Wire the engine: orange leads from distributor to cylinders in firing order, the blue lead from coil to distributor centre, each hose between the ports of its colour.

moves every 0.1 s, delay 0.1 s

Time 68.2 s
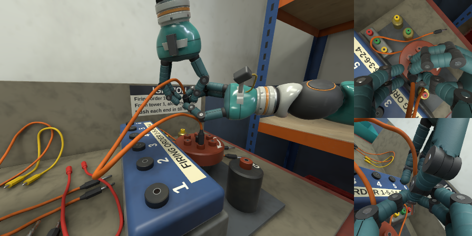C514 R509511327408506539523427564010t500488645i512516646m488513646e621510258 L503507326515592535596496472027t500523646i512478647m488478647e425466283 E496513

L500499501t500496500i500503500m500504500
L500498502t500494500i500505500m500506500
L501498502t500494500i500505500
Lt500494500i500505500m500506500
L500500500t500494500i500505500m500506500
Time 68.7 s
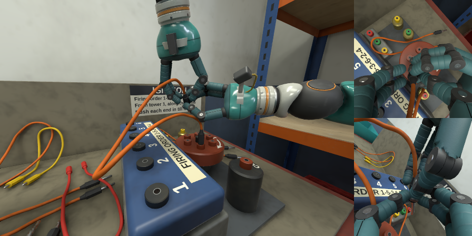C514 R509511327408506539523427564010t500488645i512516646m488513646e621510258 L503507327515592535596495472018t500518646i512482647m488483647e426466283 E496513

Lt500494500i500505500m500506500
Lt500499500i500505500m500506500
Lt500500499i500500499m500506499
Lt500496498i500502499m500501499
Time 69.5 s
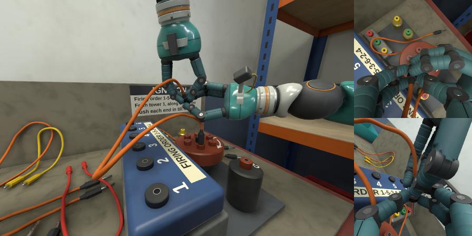C514 R509511327408506539523427564010t500488645i512516646m488513647e621510258 L503507327515592535596495472006t500511645i512487647m488490647e426466283 E496513

Lt500477487m500521489
Lt500479488m500522489
hold
hold
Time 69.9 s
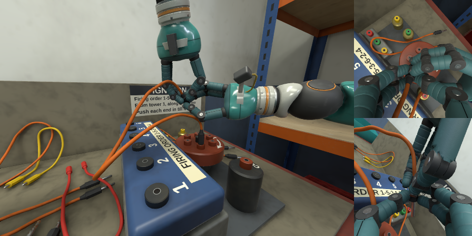C514 R509511327408505539523427564010t500488645i512516646m488513647e621510258 L503507327515592535596495472003t500509644i512488646m488489647e425466283 E496513

hold
hold
hold
Rt500512495m500490496
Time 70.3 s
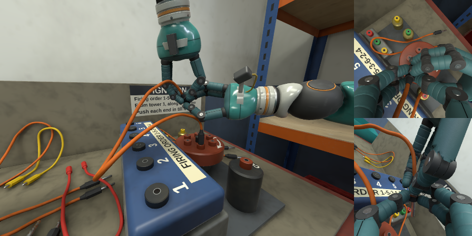C514 R509511327408505539523427564010t500488645i512516646m488513647e621510258 L503507327515592535596495472003t500509644i512488646m488490647e425466283 E496513

Rt500505498i500495499m500495498
Rt500496499i500501500m500503499
Rt500492501i500504501m500506500
Rt500491501i500504501m500507500
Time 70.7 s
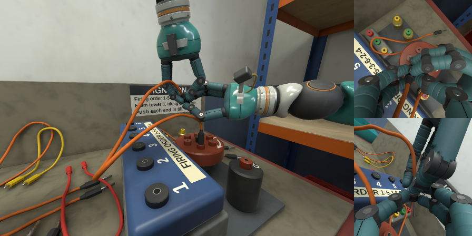C514 R509511327408505539523427564012t500486645i512516646m488514647e621510258 L503507327515592535596495472003t500509644i512488646m488489647e425466283 E496513

Rt500492501i500504501
Rt500494500m500502500
Rt500495500
Ri500502500
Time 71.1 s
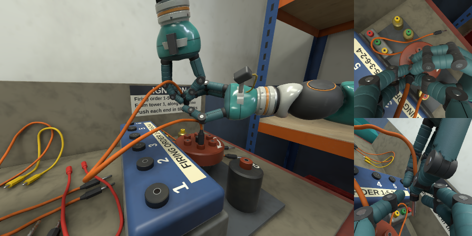C514 R509511327408506539523427564025t500478645i512520647m488520647e621510258 L503507327515592535596495472003t500509644i512489646m488489647e425466283 E496513

Rt500498500
R502500499i500501500 Lt500479489m500523488
R509499496t500500501 Lt500481490i500517492m500522488
R518500495498500498500i500499500 L499498499t500486494i500512494m500518491
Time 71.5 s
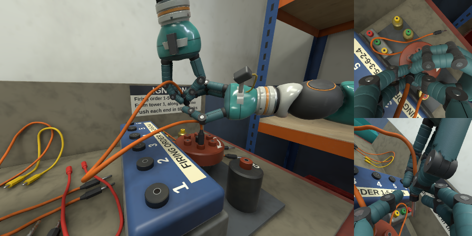C514 R510511327408506539523427564027t500476645i512522647m488520647e622510256 L503507327515592535596495472003t500509644i512489646m488490647e426466283 E496513

R529502497494501493500t500501500e521472489 L495492496i500512495
R535503502489501487500e522449495 L489485491498500501500m500517492
R534505512482501479500t500502499i500499500e513439507 L480480486492500503500
R532507521477502473500e500443518 L474480482484500507500
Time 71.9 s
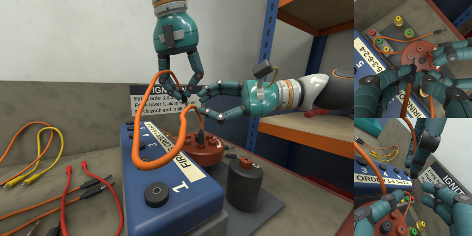C514 R520512326410519539516431570026t500477646i512521647m488520647e628499253 L501503325514593534596495472003t500510645i512489646m488490646e423464282 E496513

R530511526476505470500e489453526 L471490482473500511500t500483492i500513494m500518491
R529510528477507469500t500501500 L472498481466500513500t500481490i500514493m500519490e515485501
R528511529477508468500 L473507481465500513500t500479489i500516493m500521489e517483500
R526511528478509468500 L476515483471500511500t500478488i500517492m500522488e513487500
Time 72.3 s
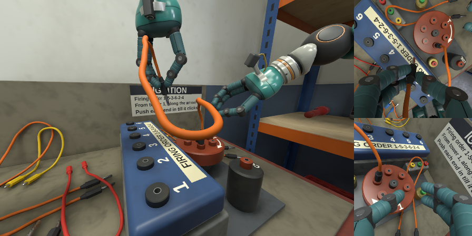C514 R534517336430565530497456590025t500478645i512520647m488520647e625478263 L490498316502600499596498473003t500510645i512489646m488490646e425458282 E496513

R525513528480510468500 L482525487482500507500e504495500
R524518529482510468500 L488529491491500503500e497500499
R524521529484510469500 L493522494497500501500
R523525527486509473500 L496515497
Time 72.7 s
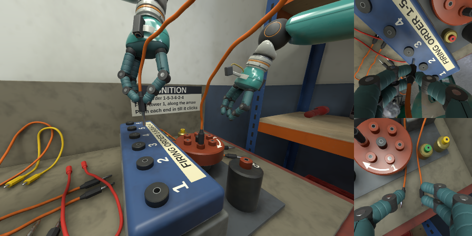C514 R547524348471595512498487599024t500479645i512520647m488520647e607471280 L481507309492595470596499473003t500510645i512489646m488491646e427455281 E496513

R519533522491505482500 L498509499
R515535517497502491500 L500502500
R511530510
R506519506500500499500
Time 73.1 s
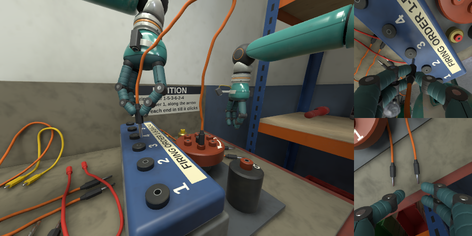C514 R557536358499600500505500600024t500479645i512520647m488520647e588474290 L480511308492595469596500473003t500510645i512489646m488491646e426456281 E496513

R502509503
hold
hold
hold
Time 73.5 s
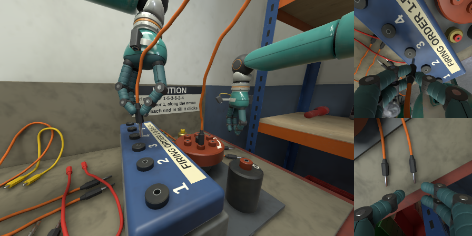C514 R558541359500600499505501600024t500479645i512520647m488520647e586477290 L480511308492595469596500473003t500510645i512489646m488491646e426456281 E496513

hold
hold
hold
hold
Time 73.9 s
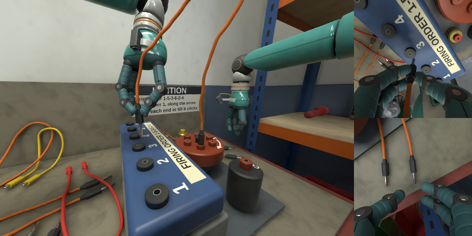C514 R558541359500600500505500600024t500479645i512520647m488520647e586477290 L480511308492595469596500473003t500510645i512489646m488491646e426456281 E496513

R495506500500499500500 L499503499504500502500
R490514501500498500500i500499500m500499500 L498507498507501504500
R485523501501497500500 L498508498506502505500
R483527501501497500500 L498509498504501504500
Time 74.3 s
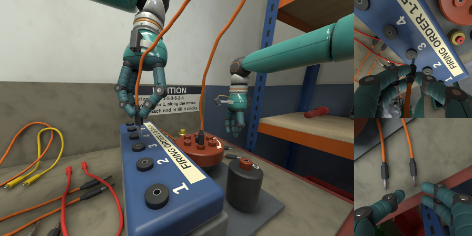C514 R556544359500600499504501600024t500479645i512520647m488520647e584478291 L480513308489596474596504473003t500510645i512489646m488491646e425456281 E496513

R487528501 L500509499
R493525501500499500500 L500509500501500500500
R498521500 L500509500
R500516500 L500509499
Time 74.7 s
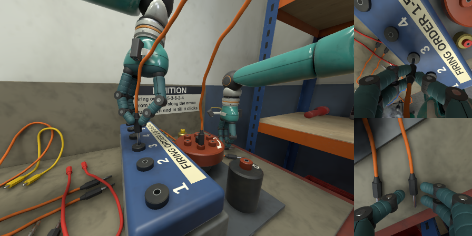C514 R551555360500600500501500600023t500479645i512519646m488519647e579485292 L480516308485596478596508472003t500510645i512489646m488491646e425456281 E496513

R500508500 L500509499
R500503500 L500509500
L500511500
L500512500
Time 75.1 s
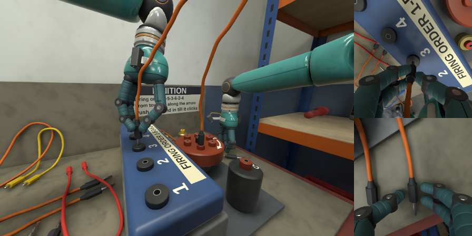C514 R551559360500600500501500600023t500479645i512519646m488519646e578487292 L479520308485597479596509472003t500510645i512489646m488491646e425458282 E496513

L500512499
L499514498
L499516498t500477487m500518492
Rt500500501 L499514498
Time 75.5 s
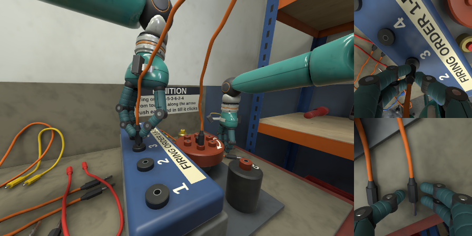C514 R551559360500600500500500600023t500479645i512519646m488519646e578487292 L479523308485597479596509472002t500509645i512489646m488491646e425460282 E496513

hold
Rt500501501m500501501
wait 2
Rt500505500i500496500m500496500 L499507498
R501502501t500506500i500495500m500495500 L499504498
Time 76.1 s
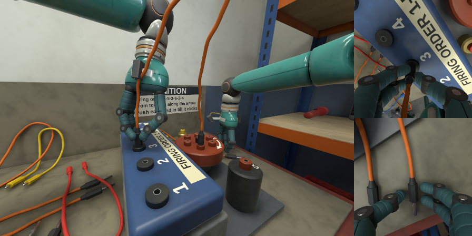C514 R551559360500600500500500600022t500480646i512519646m488520647e578487292 L479524308485597479596509472002t500509644i512488646m488490646e425460282 E496513

L499502498
Rt500506500i500495500m500495500 L499500498
Rt500506500i500495500m500495500 L499499498
Rt500506500i500495500m500495500
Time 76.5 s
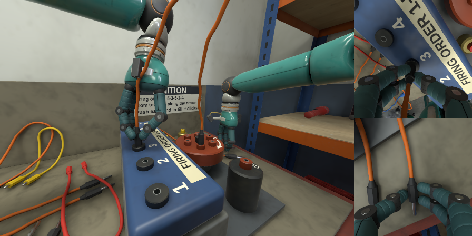C514 R551558360500600500500500600013t500484646i512514647m488514647e578487292 L479523307485597479596509472002t500509644i512488646m488490646e425460282 E496513

Rt500504498i500498499m500498499
Rt500510495i500495497m500494497
Rt500515493i500491496m500490496
Rt500515493i500489495m500489495
Ri500489496
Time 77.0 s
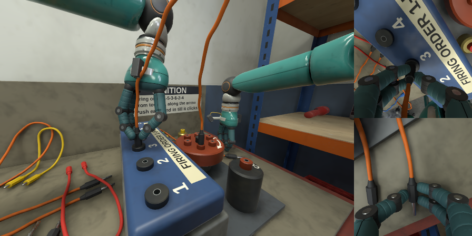C514 R551559360500600500501500600010t500486645i512513646m488513647e578487292 L479523307485597479596509472002t500509644i512488646m488490646e425460282 E496513

hold
L500500500500500500500
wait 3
R500498500 Lt500481490i500516493m500517493
R500493499 Lt500492496i500507497m500507497
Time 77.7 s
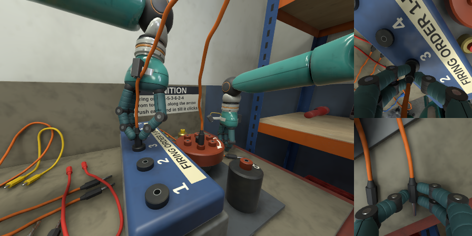C514 R551559360500600500501500600010t500487645i512513646m488513646e579487292 L479524307485597479596509472002t500509644i512488646m488490646e425460282 E496513

R500483500 Lt500501500i500499500m500499500
R500474500 L500499500t500502500i500498500m500498500
R497462499 L500493500499500500500t500503500i500497500m500497500
R494453497 L499484501t500503500i500496500m500497500
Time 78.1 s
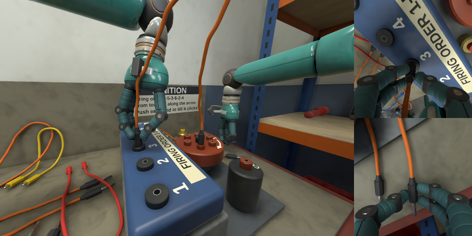C514 R551550360500600500501500600010t500487645i512513646m488513646e580483292 L479523307485597479596509472007t500512645i512486646m488487647e425460282 E496513

R491445496 L499474505t500510500i500491500m500491500
R489443495501499502500e504470499 L498467510i500493500m500492500
R483444493503498509500e515473495 L500458515502499499500t500508501
R477446490506496518500e527481490 L502450519505498497500
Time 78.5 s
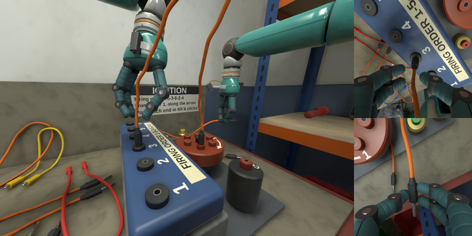C514 R546526358497600502500498600010t500487645i512513646m488513646e583472291 L479510310486597478596508473023t500520645i512479646m488480647e426455281 E496513

R471450487510494526500e538492484 L509447525510496494500
R468453486514493531500 L514448531515494491500
R466462485516493533500 L517452535517492488500
R466467485517493535500 L517452537518491487500
